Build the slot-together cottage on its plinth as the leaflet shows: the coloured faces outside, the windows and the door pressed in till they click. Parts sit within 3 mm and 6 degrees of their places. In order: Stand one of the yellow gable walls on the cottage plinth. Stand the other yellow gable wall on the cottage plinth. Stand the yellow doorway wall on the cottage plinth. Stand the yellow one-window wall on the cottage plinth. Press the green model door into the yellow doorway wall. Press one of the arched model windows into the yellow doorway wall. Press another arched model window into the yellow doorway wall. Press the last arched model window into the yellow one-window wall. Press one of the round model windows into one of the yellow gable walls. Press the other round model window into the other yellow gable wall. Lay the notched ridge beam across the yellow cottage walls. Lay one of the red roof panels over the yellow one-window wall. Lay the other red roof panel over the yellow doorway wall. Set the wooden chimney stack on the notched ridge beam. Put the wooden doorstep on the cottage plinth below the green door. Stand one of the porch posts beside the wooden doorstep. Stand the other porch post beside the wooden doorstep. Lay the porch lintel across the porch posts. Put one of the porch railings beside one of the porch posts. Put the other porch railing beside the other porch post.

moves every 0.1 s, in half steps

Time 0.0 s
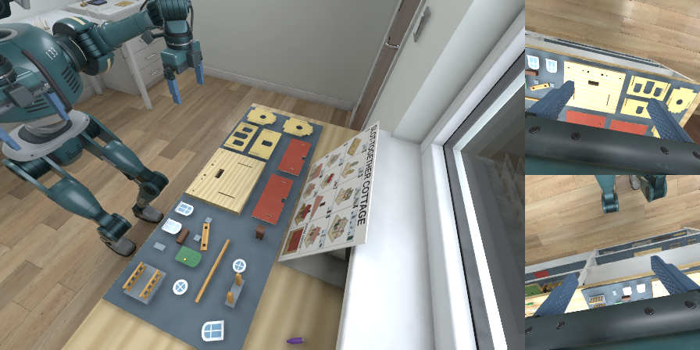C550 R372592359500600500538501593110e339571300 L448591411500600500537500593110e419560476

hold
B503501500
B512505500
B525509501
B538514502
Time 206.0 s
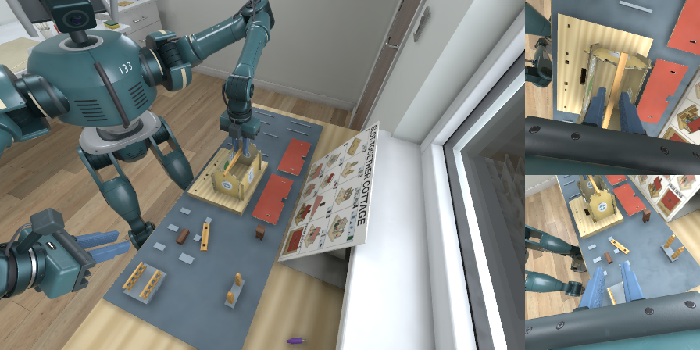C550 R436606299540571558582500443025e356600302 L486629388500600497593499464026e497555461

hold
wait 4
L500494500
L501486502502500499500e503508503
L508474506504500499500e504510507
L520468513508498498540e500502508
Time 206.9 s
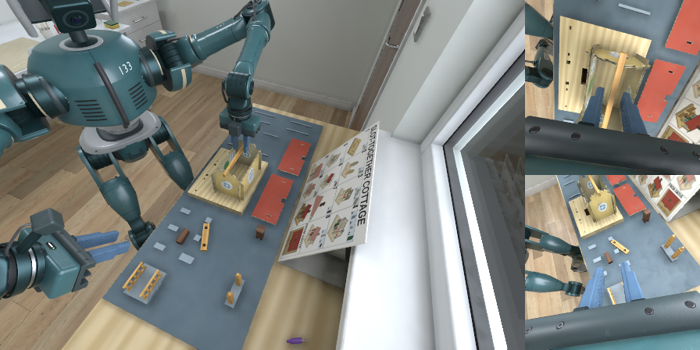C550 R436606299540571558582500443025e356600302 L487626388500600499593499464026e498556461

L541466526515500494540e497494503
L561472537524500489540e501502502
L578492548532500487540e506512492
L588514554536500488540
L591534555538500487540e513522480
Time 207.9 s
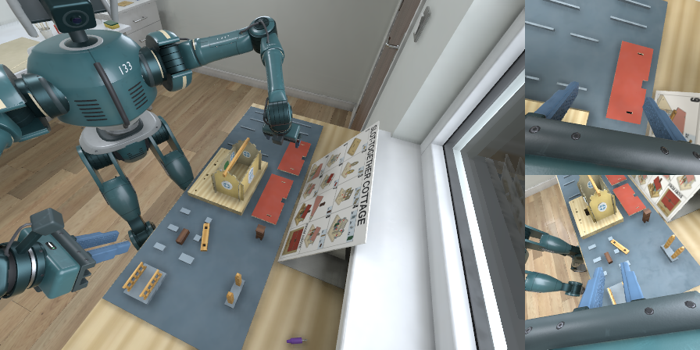C550 R436606299540571558582500443025e356600302 L525638411519586548594499465098e503567454

L565568537526502488500e513554471
L554556530520500490500e510550476
L540540522515500494500e505534482
L525526514509502495500e503522489
L512514507505502496500e500508494
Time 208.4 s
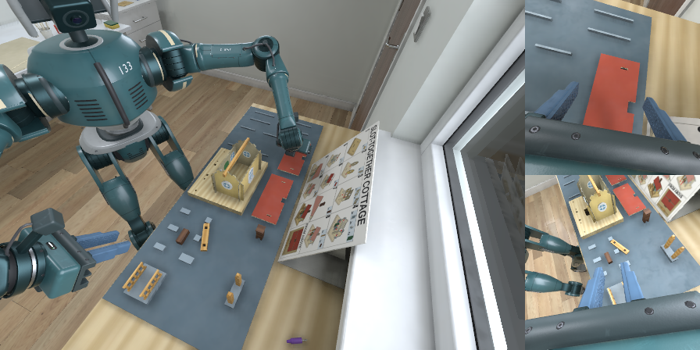C550 R436606299540571558582500443025e356600302 L538651418524575562593499464098e505578449

hold
hold
L500502500
L506512507
L512524513499502502500e503520510
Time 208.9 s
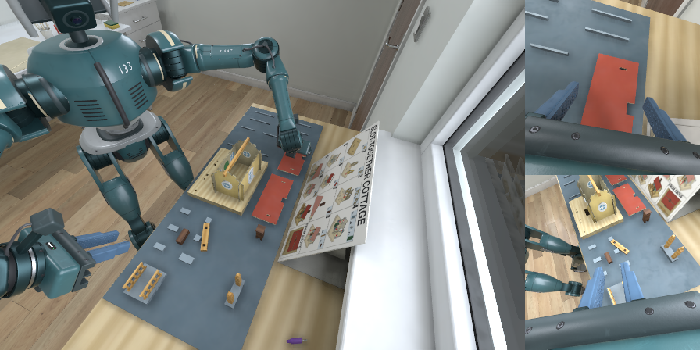C550 R436606299540571558582500443025e356600302 L539653419525574563593499464098e505578448

L514532519e503530518
L512534521
L509524518498500501500
L505512511
L501504504
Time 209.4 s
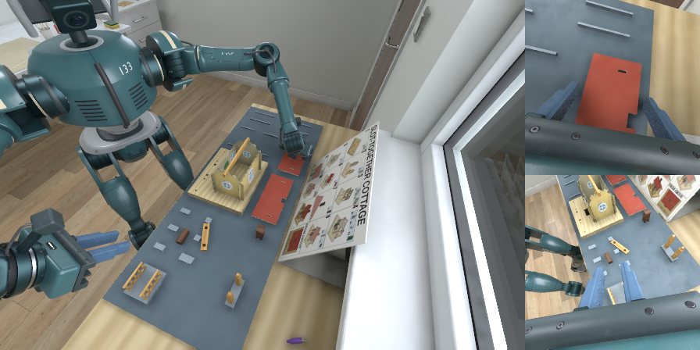C550 R436606299540571558582500443025e356600302 L542659423525575561593499463098e505583452

hold
L500500500500500500476
L500500500
hold
hold
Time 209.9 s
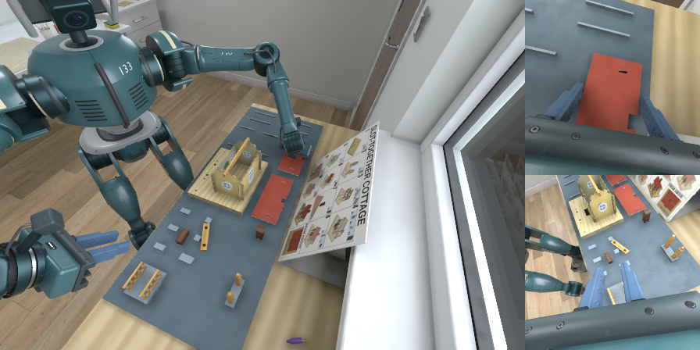C550 R436606299540571558582500443025e356600302 L542659424525575561593499463084e505583452

hold
hold
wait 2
L500494500
L500486500
L499474498500502500500
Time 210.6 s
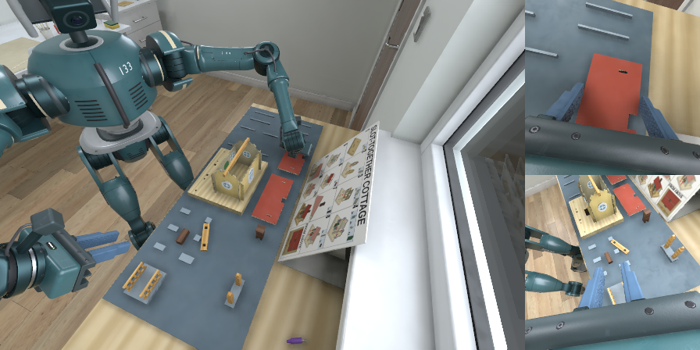C550 R436606299540571558582500443025e356600302 L542658424525575561593499463083e505583452

L499462496499506498500
L495448489499518496500
L492436479496532495500
L487424468494548493500
L483418461491560492500
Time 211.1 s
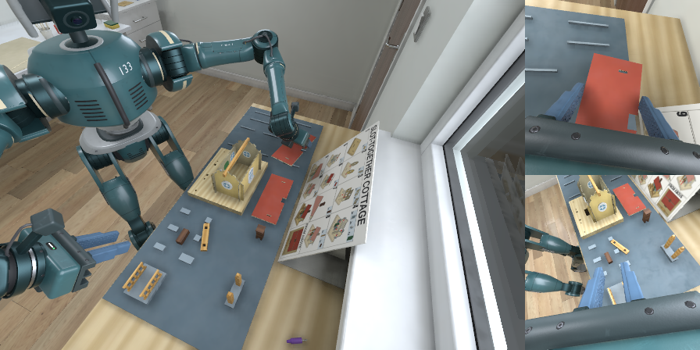C550 R436606299540571558582500443025e356600302 L539641418544575548579493439083e504576460

L480420454491568490500
L477426448489572491500e483482565
L474434445485576492500e480494568
L471446444484576494500e479518573
L469458444484576496500
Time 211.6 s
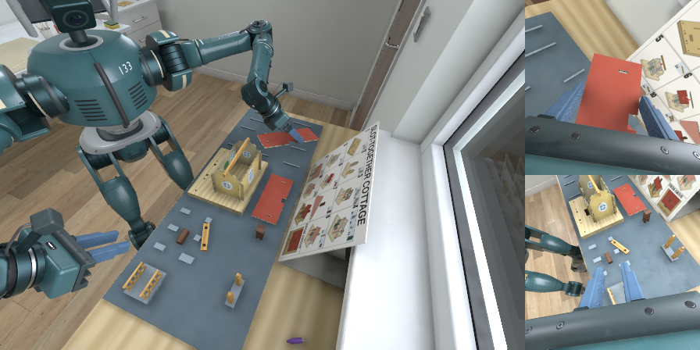C550 R436606299540571558582500443025e356600302 L533624406567574505529480406083e499574477

L467468445483576499500
L465478443482576503500
L461488445483576505500
L457496446483576507500
L454502449484576509500
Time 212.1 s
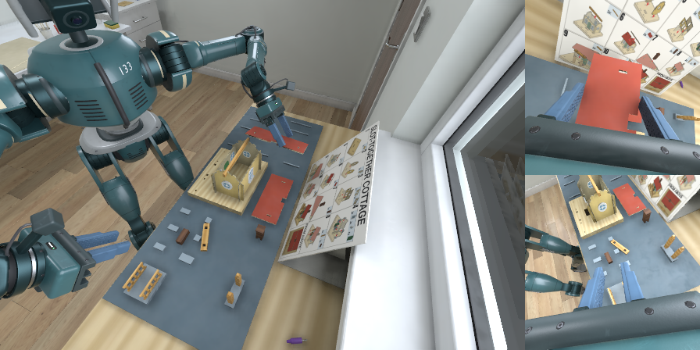C550 R436606299540571558582500443025e356600302 L522619390547570447458465416083e493584493

L453508451485576513500
L453510451485576515500
L452508456488576516500
L453508459490574515500
L451508460492574517500
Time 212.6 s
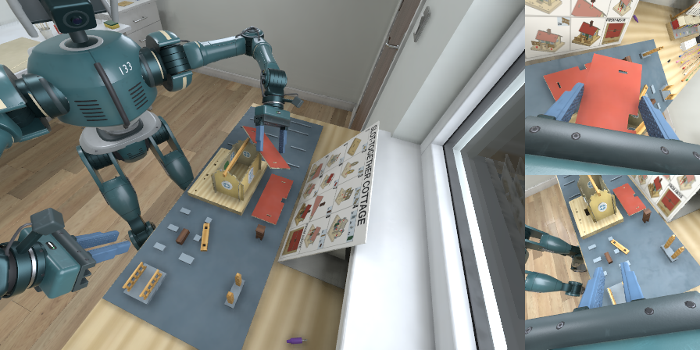C550 R436606299540571558582500443025e356600302 L509620379494566425421451463083e492585494

L450508462492576517500
L448508465495576518500
L449512469497574518500
L455512473496566516500
L463514481498554513500
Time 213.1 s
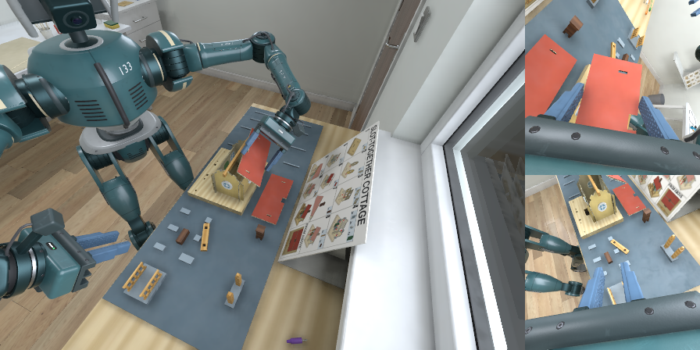C550 R436606298540571558582500443025e356600302 L497624371441559445423439517083e502581472

L474512489500536508500e515496437
L483510492501522504500
L487512499501512502500
L488516503
hold
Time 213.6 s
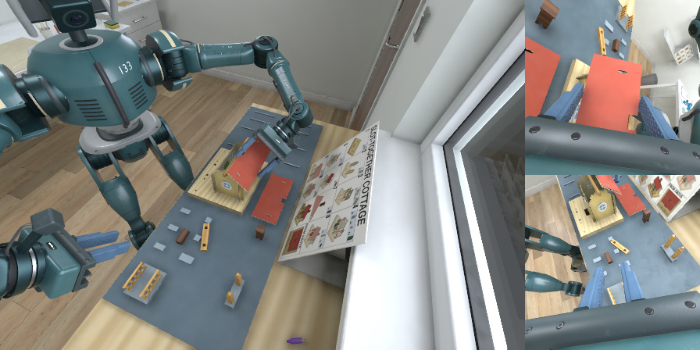C550 R436606299540571558582500443025e356600302 L493627370431557455428436528083e504581463

hold
L500500500
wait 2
L498504501
L496508501498498501500
L494510502497498503500
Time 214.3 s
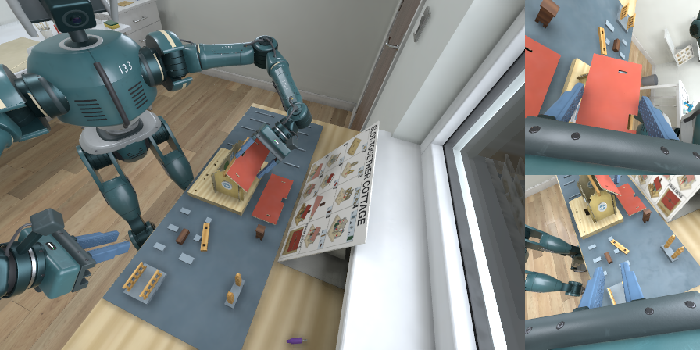C550 R436606299540571558582500443025e356600302 L493628370432557454428436528083e504582464

L494510502495498504500
L496510501
L496508501
L494506502
L494506502
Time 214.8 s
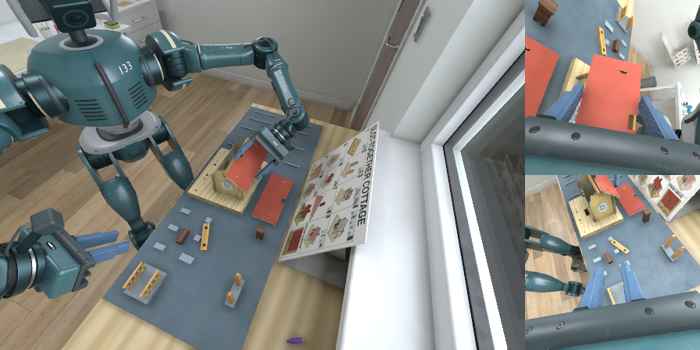C550 R436606299540571558582500443025e356600302 L492630370431555452429436529083e504583465

L492508502
L490512503
L500500500
hold
hold
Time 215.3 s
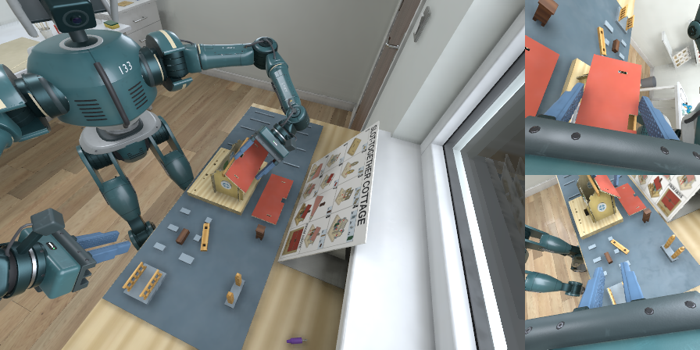C550 R436606299540571558582500443025e356600302 L491630370431555452429436529083e504583465

L500500500
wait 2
L499500498
hold
L497502497
hold
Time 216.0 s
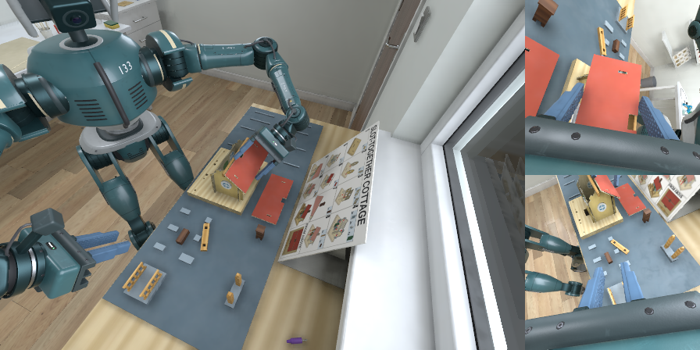C550 R436606299540571558582500443025e356600302 L491630370431555452429436529083e504583465

L497502497
L497504497
hold
L498502499
hold
L500502500
L501502502
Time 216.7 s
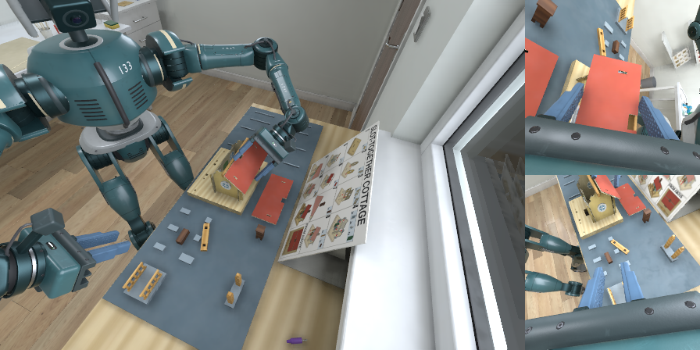C550 R436606299540571558582500443025e356600302 L491630369431555452429436529083e504584464

L501502504
L501502504500500500500
L501502504
hold
L499502502
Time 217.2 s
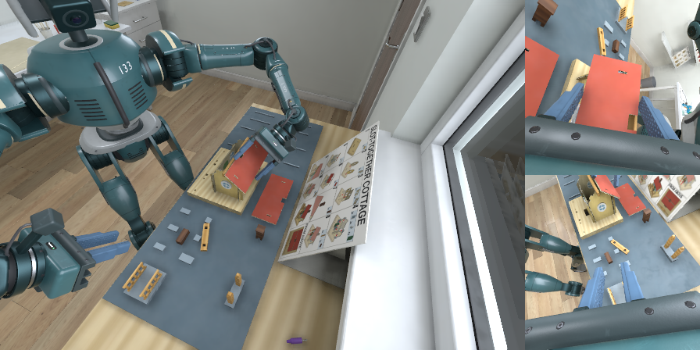C550 R436606299540571558582500443025e356600302 L491630370431554452429436529083e504584465

hold
hold
hold
hold
L498504501
hold
hold
L496506501
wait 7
L498504501
hold
hold
L499504502
hold
L499502504
L501502504
L502502506
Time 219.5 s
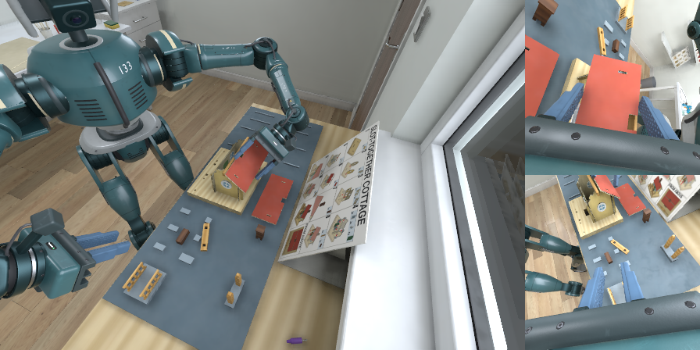C550 R436606299540571558582500443025e356600302 L492630371431554452429436529083e504584465

hold
L501502504
L501502504
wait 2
L498502501
L498502499
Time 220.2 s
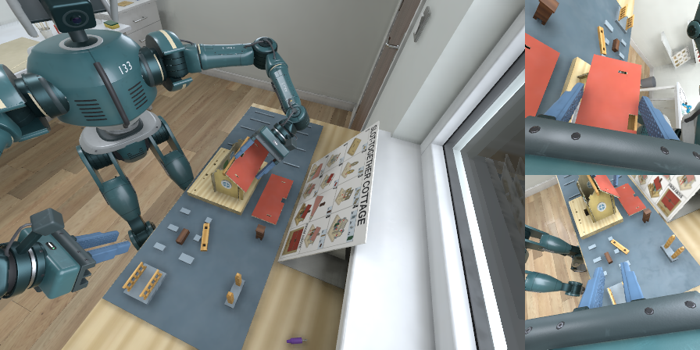C550 R436606299540571558582500443025e356600302 L492630371431554452429436529083e504584466

L499500496
L498500494
hold
L498502499
hold
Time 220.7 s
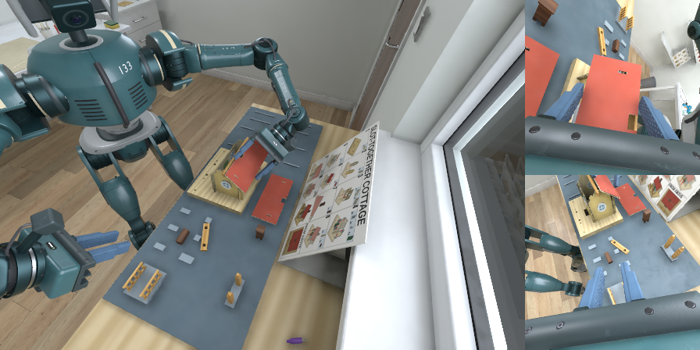C550 R436606299540571558582500443025e356600302 L492630370431554452429436529083e504584465

hold
L500500500
hold
L502498499
L504496499
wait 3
L500496500
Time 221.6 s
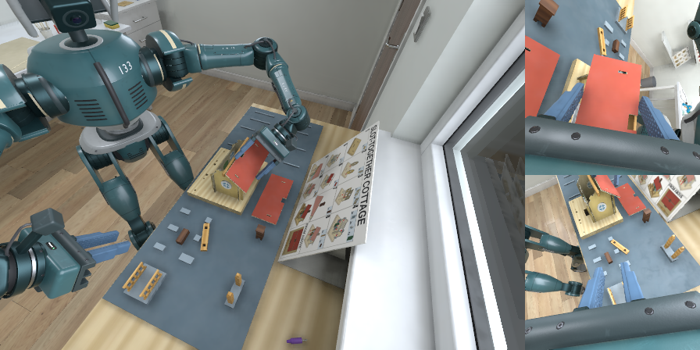C550 R436606299540571558582500443025e356600302 L492629370431554452429436529083e504584465

L498492501498498501500
L498490501498496499500
L498496501
L496502501
L496506501
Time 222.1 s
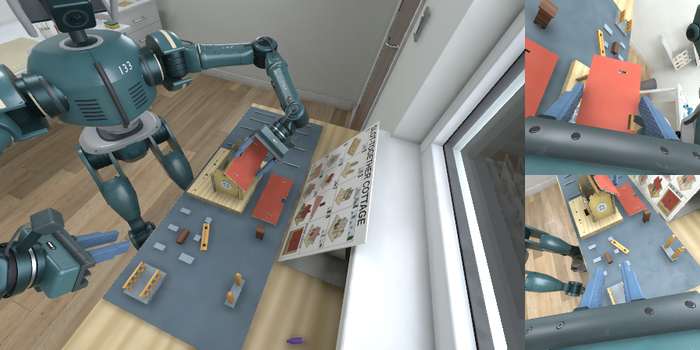C550 R436606299540571558582500443025e356600302 L491628370432554450428436528083e504583467

L497506503
L495506504
L494508502
L494508502
L494508502
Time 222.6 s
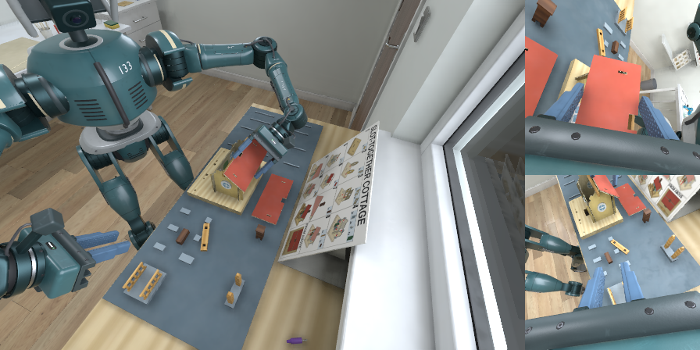C550 R436606299540571558582500443025e356600302 L491629371432554450428436528083e503584467

L500500500500500500500
hold
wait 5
L499502498
L497502497
L497502497
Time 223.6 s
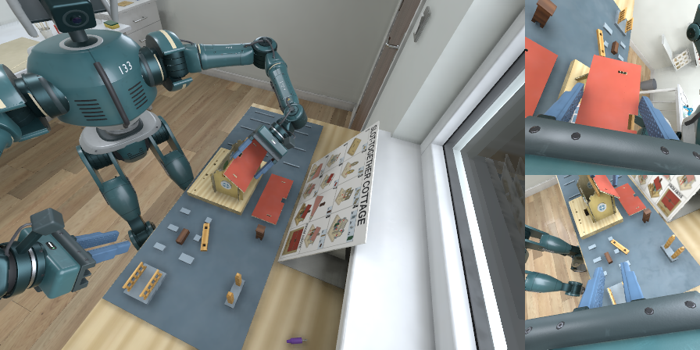C550 R436606299540571558582500443025e356600302 L491629370432554450428436528083e504584467

L497502497
L497502497
L497502497
L498500499
L501500502
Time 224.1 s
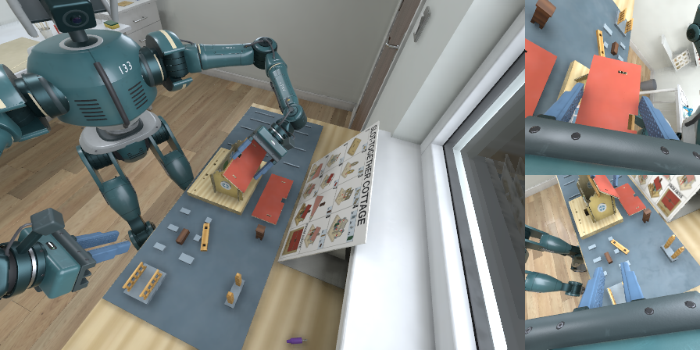C550 R436606299540571558582500443025e356600302 L490629370432554450428436528083e504584467

L501500504
L501502504
L501502504
L501502504
L502502506
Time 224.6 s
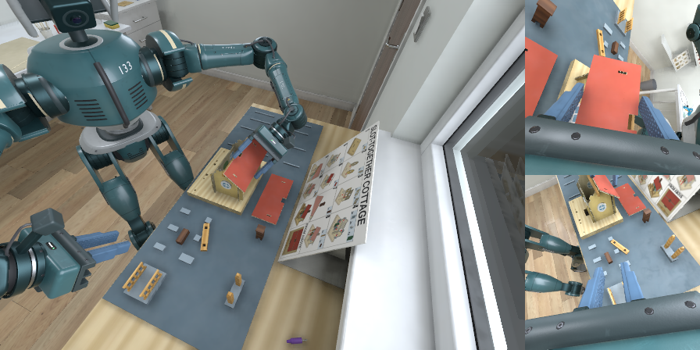C550 R436606299540571558582500443025e356600302 L491629371432554450428436528083e503584467

hold
L499502504
L499500504
L502500506
hold
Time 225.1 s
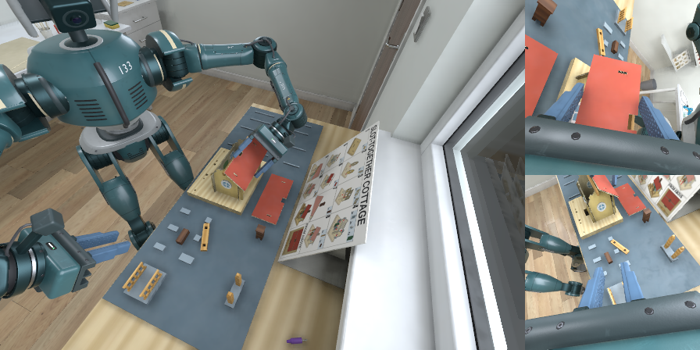C550 R436606299540571558582500443025e356600302 L491629372432554450428436529083e503584468

L501502502
L499502498
hold
L499502496
L499502496
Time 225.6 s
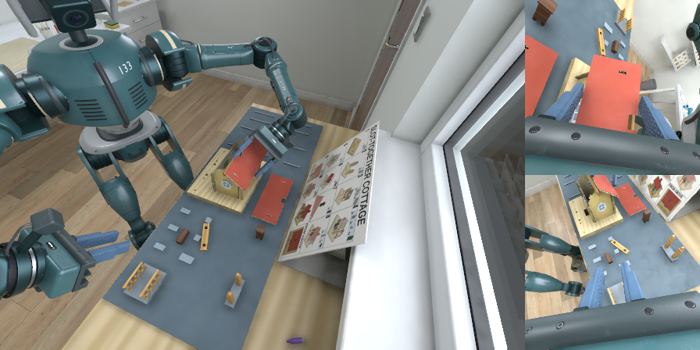C550 R436606299540571558582500443025e356600302 L491629371432554450428436528083e503584468

L499502496
L499502496
hold
hold
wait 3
L498504501
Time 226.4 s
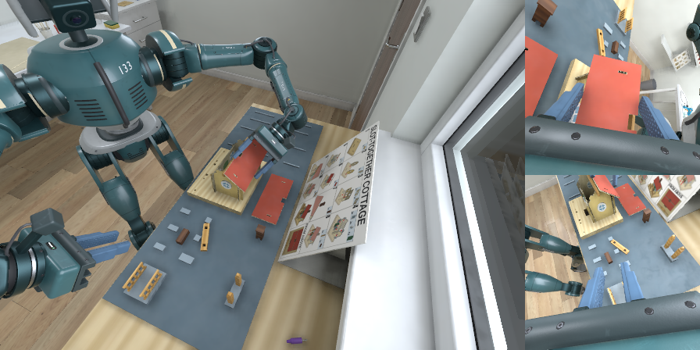C550 R436606299540571558582500443025e356600302 L491629371432554450428436528083e503584467

hold
L498504501
L498504501
hold
hold
L496506501
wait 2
L498506501
L499504498
hold
L499502496
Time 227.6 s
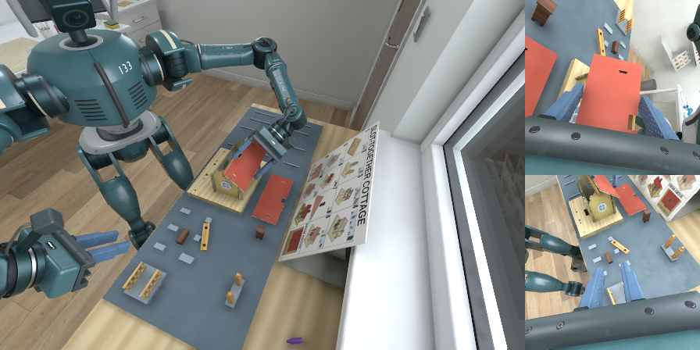C550 R436606299540571558582500443025e356600302 L490630371432554450428436528083e503584467

L499502496
L501502496
L501502496
L498502494
hold
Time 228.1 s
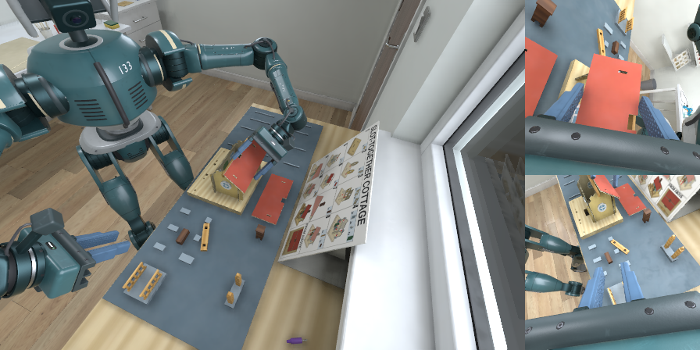C550 R436606299540571558582500443025e356600302 L490630370432554450428436528083e504584466

L499502498
L502502499
L502502501
L503502503
L501502504
L501502504
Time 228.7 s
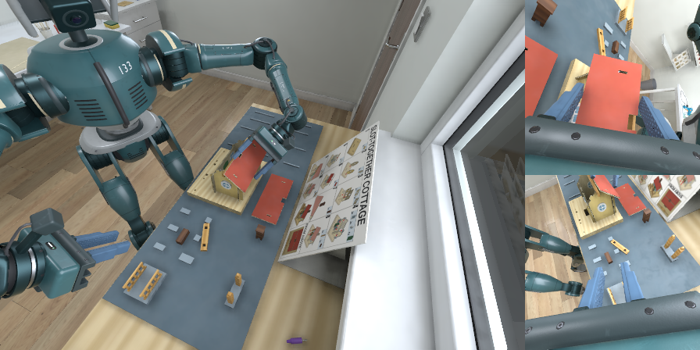C550 R436606299540571558582500443025e356600302 L491630371432554450428436528083e504584467

L503502503
L503502503
L503502503
L504502505
hold
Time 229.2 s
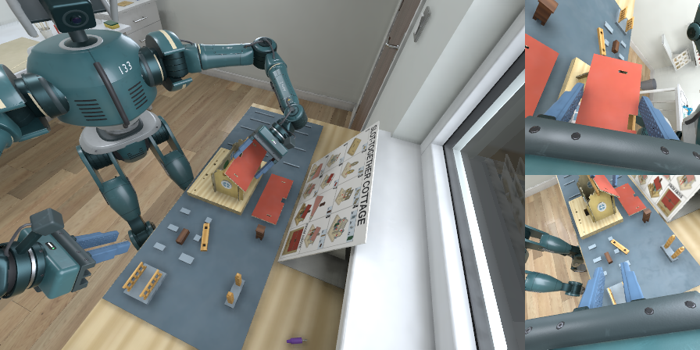C550 R436606299540571558582500443025e356600302 L491630371432554450428436528083e503585468

L501502504
hold
L500502500
hold
L499500498
L499500496
hold
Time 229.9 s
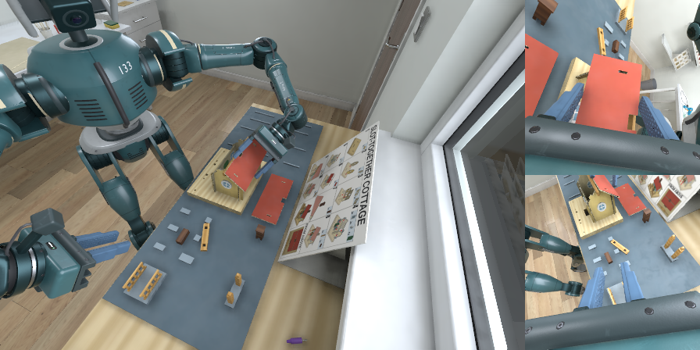C550 R436606299540571558582500443025e356600302 L491630371432554450428436528083e503585468

L499500496
L497500497
hold
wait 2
L502498499
L506494498
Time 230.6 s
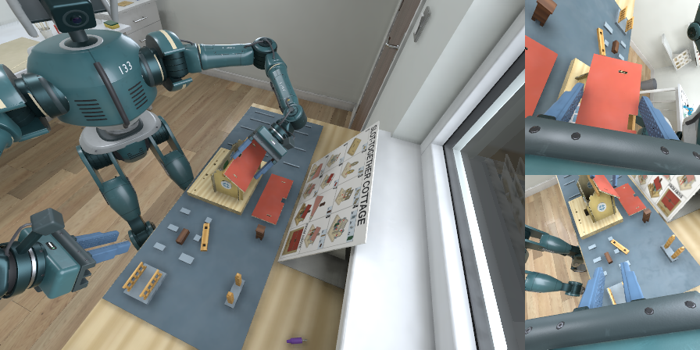C550 R436606299540571558582500443025e356600302 L490630371432554450428436528083e503584467

L510490497
L509488495
L505492496
hold
hold
hold
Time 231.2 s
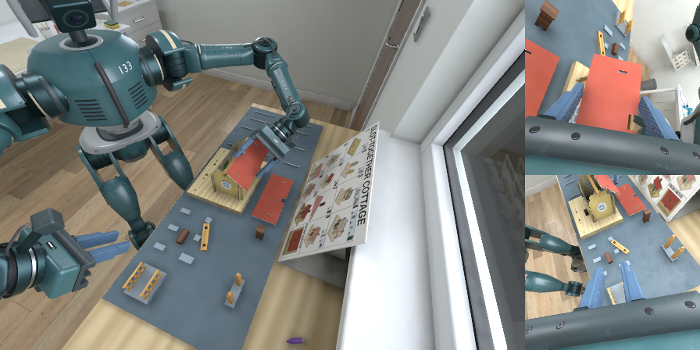C550 R436606299540571558582500443025e356600302 L492628370432554450428436528083e504584466

L501502502502502501500
L499502504504504501500
L497504505504504499500
L495506504
L494506502
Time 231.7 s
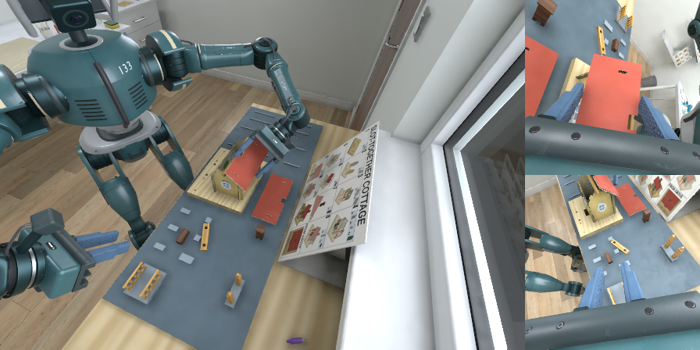C550 R436606299540571558582500443025e356600302 L492628371431555453429436529083e504584466

L496506501
L496506501
L494506502
L494506502
L495508504
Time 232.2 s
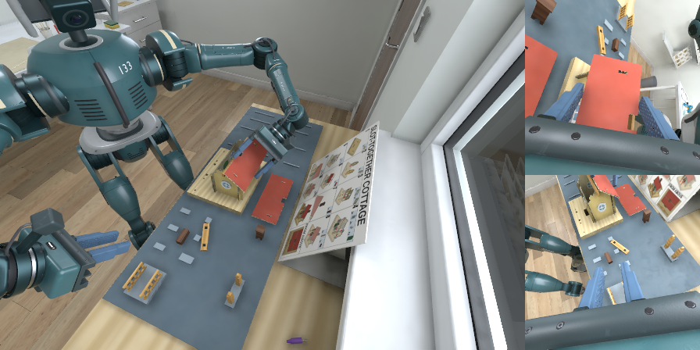C550 R436606299540571558582500443025e356600302 L491629371432555452429436528083e504584466

L500500500
hold
hold
hold
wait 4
L499502498
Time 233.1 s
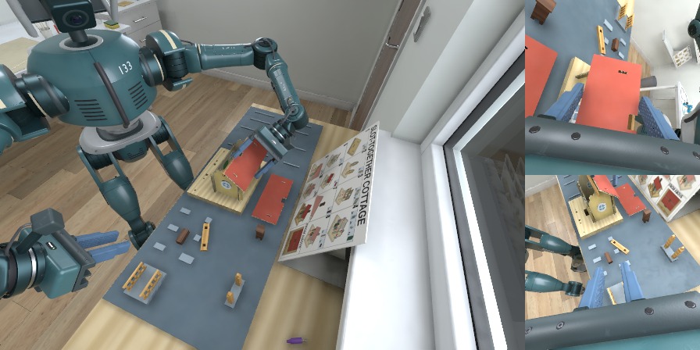C550 R436606299540571558582500443025e356600302 L491629371431555452429436529083e504584466

L499502496
L497502497
L497502497
L497502497
L499502496
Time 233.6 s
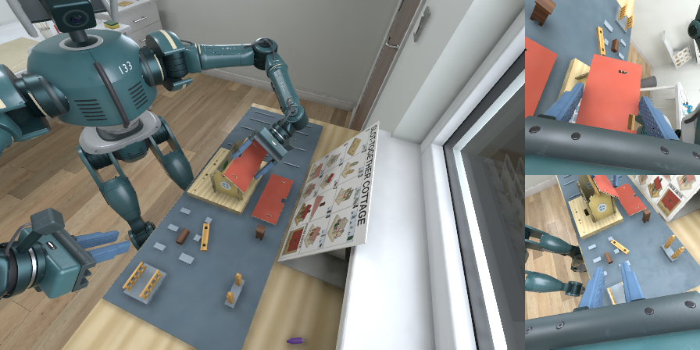C550 R436606299540571558582500443025e356600302 L491629370431555452429436529083e504584466

L499502496
L498502494
hold
L498500501
hold
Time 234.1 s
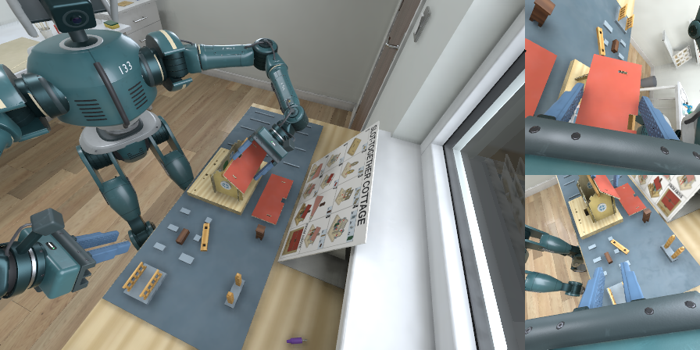C550 R436606299540571558582500443025e356600302 L490629370431555453429436529083e504584465

L501500504
L501500504
L501502504
L501502504
hold
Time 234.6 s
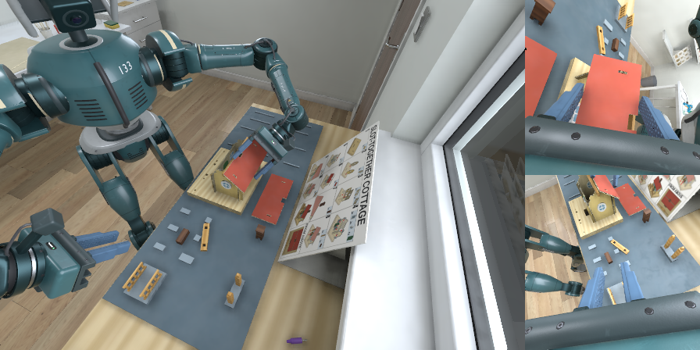C550 R436606299540571558582500443025e356600302 L491629370431555453429436529083e504584466

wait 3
L498502501
L498504501
hold
L496506501
hold
hold
L498504501
hold
hold
L500500500
L501500502
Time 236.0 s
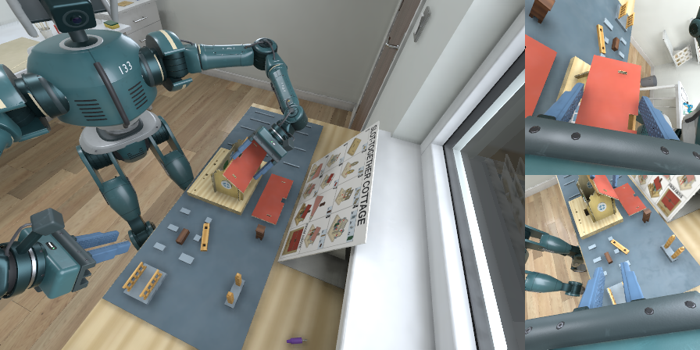C550 R436606299540571558582500443025e356600302 L490630371431555453429436529083e504585466

L501500504
L499502504
L499502504
L501502504
L501502504
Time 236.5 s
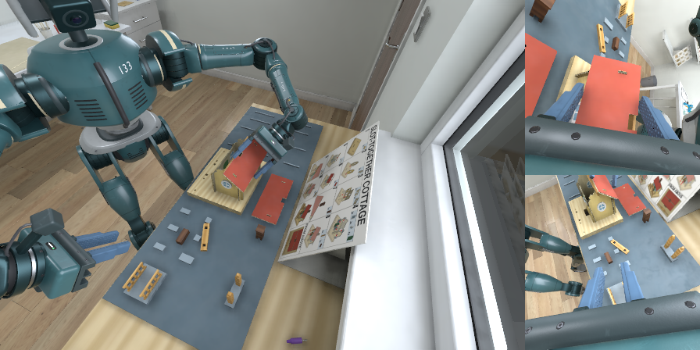C550 R436606299540571558582500443025e356600302 L490630372431555453429436529083e504585467

L501502502
L498502499
hold
L497500497
L496500495
hold
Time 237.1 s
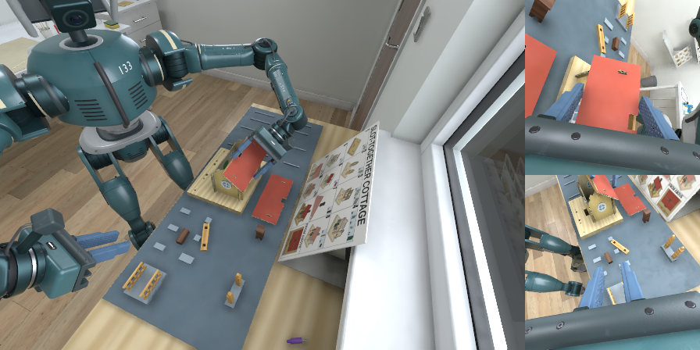C550 R436606299540571558582500443025e356600302 L490630371432555453429436528083e504585466

L499502496
hold
hold
hold
L502498499
L504494499
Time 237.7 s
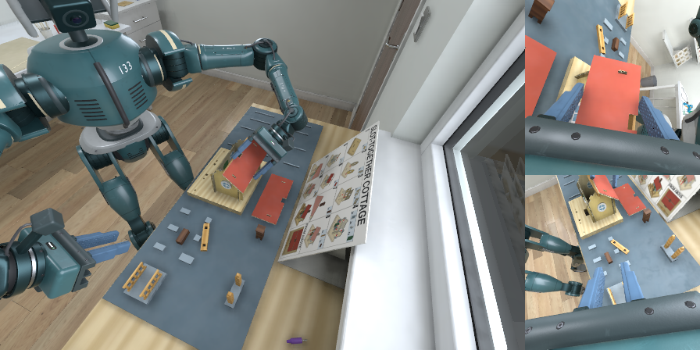C550 R436606299540571558582500443025e356600302 L490630371431555453429436529083e504585466

L508490498
L512486497
hold
hold
hold
L499498498498498501500
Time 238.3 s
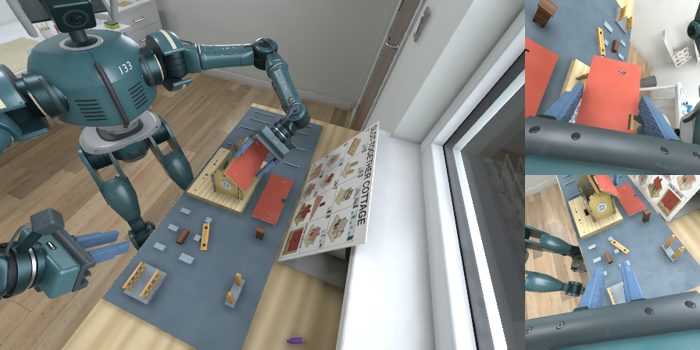C550 R436606299540571558582500443025e356600302 L492628370431555453429436529083e504584465

L499498498494494502500
L500500500494494502500
L498504501
L496506501
L494506502
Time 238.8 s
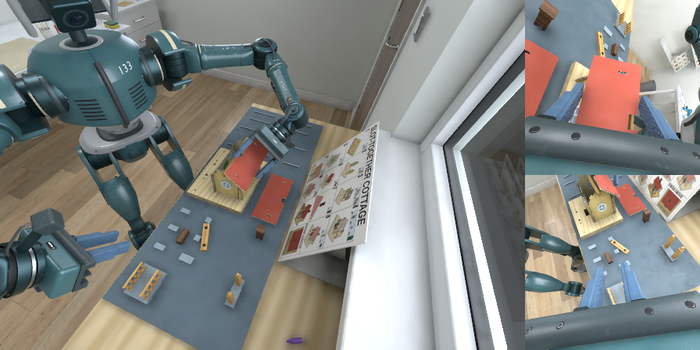C550 R436606299540571558582500443025e356600302 L491628370433553449428436528083e504585467

L494506502
L494506502
L496506501
L497508503
L495510504
